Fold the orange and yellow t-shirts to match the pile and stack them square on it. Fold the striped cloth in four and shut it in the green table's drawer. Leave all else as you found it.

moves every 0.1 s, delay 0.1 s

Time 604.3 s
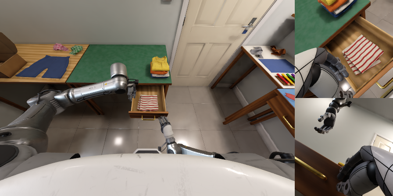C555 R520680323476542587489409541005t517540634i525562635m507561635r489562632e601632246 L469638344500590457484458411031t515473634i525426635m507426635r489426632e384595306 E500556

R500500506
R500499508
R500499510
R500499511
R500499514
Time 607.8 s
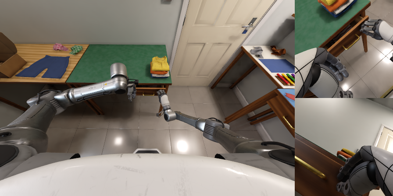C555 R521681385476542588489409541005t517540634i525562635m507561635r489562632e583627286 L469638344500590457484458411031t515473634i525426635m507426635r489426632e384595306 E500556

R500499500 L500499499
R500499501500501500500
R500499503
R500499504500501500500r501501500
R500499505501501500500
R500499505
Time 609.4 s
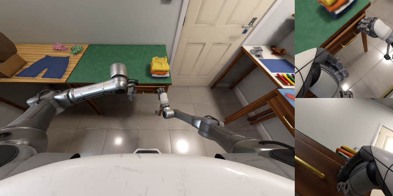C555 R521681392481542589491409541005t517540634i525562635m507561635r489562631e577627289 L469638344500590457484458411031t515473634i525426635m507426635r489426632e384595306 E500556

R500499504
R500499504
R500499505500501500500
R500499504
R500498504500501500500r501502500
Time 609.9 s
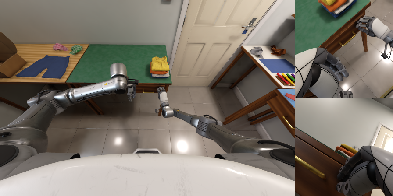C555 R521681394483542589492409541005t517540634i525562635m507561635r488562632e575627291 L469638344500590457484458411031t515473634i525426635m507426635r489426632e384595306 E500556

R500498504500501500500
R500498505500502500500
R500499504
R500499504500501500500r500501501
R501499504500501500500r500500501
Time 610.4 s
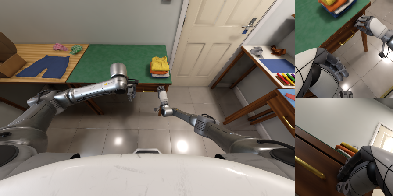C555 R521680397485542590493409541005t517540634i525562635m507561635r489563631e572627292 L469638344500590457484458411031t515473634i525426635m507426635r489426632e384595306 E500556

R500499504
R500499504500501499500
R500499504500502499500
R500498505r499500500
R500499505r499501500
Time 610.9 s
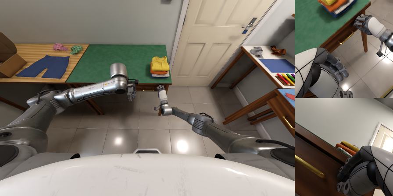C555 R521680399487542590493409541005t517540634i525562635m506560635r489562632e570626293 L469638344500590457484458411031t515473634i525426635m507426635r489426632e384595306 E500556

R501499506500501501500
R501500507m500504502
R501500499i500501501r500503501
Rm500506503r500504501
Ri500502501m500506503
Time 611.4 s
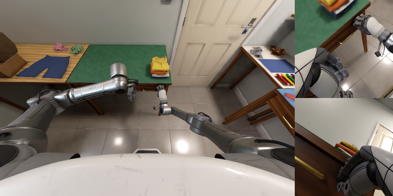C555 R521680400488541590495409541004t517540634i525560635m506559634r488561631e568627294 L469638344500590457484458411031t515473634i525426635m507426635r489426632e384595307 E500556

Ri500501500r500501500
hold
Rm501505503
R501498498t499496500i500503500m501510503r500503500 Lt499504500i500496500m500496500r500495500
R501499494499500500500t499493500i500507500m501515502r500506500 Lt499507500i500492500m500492500r500492500
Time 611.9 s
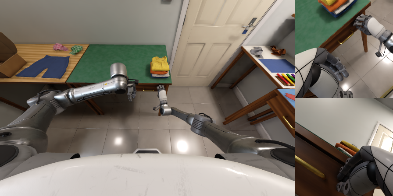C555 R521680399488542590495409541005t517540634i525562635m506560635r488563631e569627293 L469638344500590457484458411031t515473634i525426635m507426635r489426632e384595306 E500556

R501498489t498490500i500509500m500517501r500509500 Lt498510500i500489500m500490500r500490500
R501498485499499499500t498490500i500511500m500519500r500510500 Lt498511500i500489500m500489500r500490500
R501497483t498489500i500511500m500519499r500511500 Lt498511500i500490500m500490500r500489500
R502498482499499500500t498489499i500511500m500518498r500511500 Lt498511499i500490500m500490500r500489500
R501498481498499500500t498489499i500510500m500505499r500511500 Lt498510499i500490500m500490500r500489500
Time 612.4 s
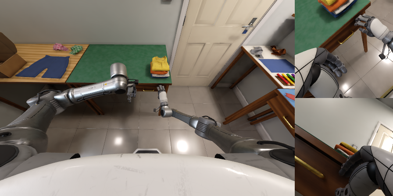C555 R522680394488543589493410543037t515526634i525575635m507584636r488576631e575628289 L469638344500590457484458411060t512487634i525411635m507411635r489411632e384595306 E500556

R502498481t498490500i500510500m500501500r500510500 Lt498511500i500489500m500489500r500490499
R501498480498498500500t498490500i500510500m500501501r500510500 Lt498511500i500489500m500489500r500490499
R502497480497498500500t498489500i500511500m500506501r500510500 Lt498510500i500489500m500489500r500490500
R502495479496499500500t498489500i500511500m500509500r500511500 Lt499509499i500492500m500490500r500492500
R503493479495499499500t498489500i500511500m500510500r500511500 Li500495500r500494500
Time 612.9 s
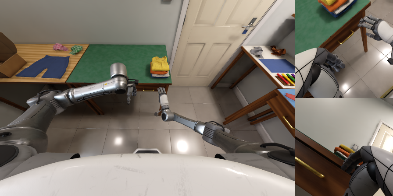C555 R522680384487547587492412547067t512509634i525593635m507593635r488593631e584630281 L469638344500590457484458411096t510505634i525392635m507393635r489393631e384595306 E500556

R503491478494499499500t498490500i500510500m500510500r501511500
R503488478494498499500t498490500i500506501m500510500r501509500
R504485478494498499500t499491499i500505500m500509500r500508500
R505483478493499499500i500505499r500506500
R504482478493499499500i500505499
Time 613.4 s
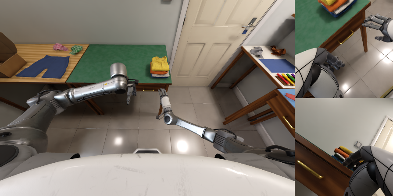C555 R524675373486557581490418556101t509492633i525607636m507610635r489610631e595630271 L469638344500590457484458411104t509510633i525389635m507387635r488387631e384595306 E500556

R504480479493499499500r500501500
R505480480493498499500
R504480481493498499500
R504480483493499499500
R505480485493500498500
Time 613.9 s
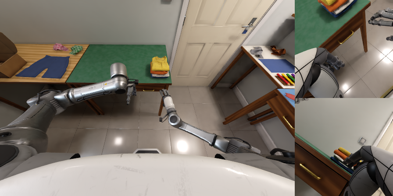C555 R526666363485568572486427566104t509490633i525612635m507612635r489613631e604628260 L469638344500590457484458411104t509510633i525389635m507387635r488387631e384595306 E500556

R505480486493500498500
R505481486492500498500
R504481487492500499500e513490502
R504481488492500498500
R504480489492500498500
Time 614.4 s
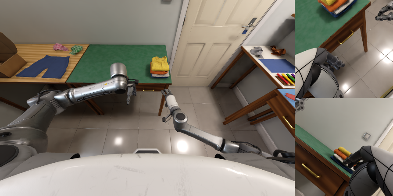C555 R529657355487578561484437576104t509490633i525612635m507612635r489613631e611625256 L469638344500590457484458411104t509510633i525389635m507387635r488387631e384595306 E500556

R504480489492500498500
R504481489492500498500
R504481490493500498500
R504481492493500498500
R504482493493501498500e509487515
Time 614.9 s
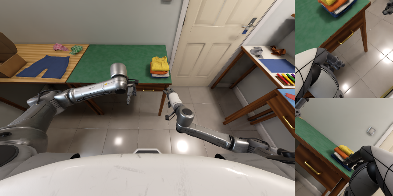C555 R531648350490586550482449584104t509490633i525612635m507612635r489613631e617619259 L469638344500590457484458411104t509510633i525389635m507387635r488387631e384595306 E500556

R504483493493501499500e508487516
R503483494493500499500
R503484495494500498500
R503485496495500498500
R503486496495500499500
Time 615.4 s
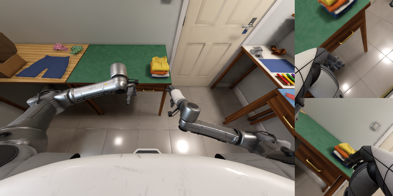C555 R533640346492592539481460590104t509489633i525612635m507612635r489613631e621613266 L469638344500590457484458411104t509510633i525389635m507387635r488387631e384595306 E500556

R503487496495500499500
R502490497
hold
R500498499
hold
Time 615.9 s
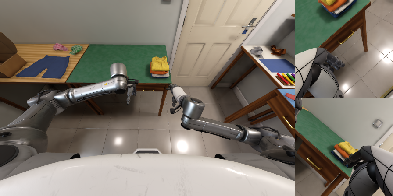C555 R534635345493594534481466592104t509489633i525612635m507612635r489613631e623609269 L469638344500590457484458411104t509510633i525389635m507387635r488387631e384595306 E500556

hold
R499499499
hold
hold
hold
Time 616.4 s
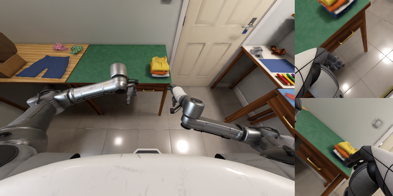C555 R534635345493594534481466592104t509489633i525612635m507612635r489613631e623609269 L469638344500590457484458411104t509510633i525389635m507387635r488387631e384595306 E500556

hold
hold
hold
hold
hold
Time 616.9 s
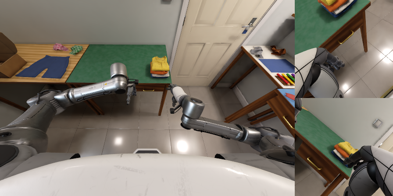C555 R534635345493594534481466592104t509490633i525612635m507612635r489613631e623609269 L469638344500590457484458411104t509510633i525389635m507387635r488387631e384595306 E500556

done
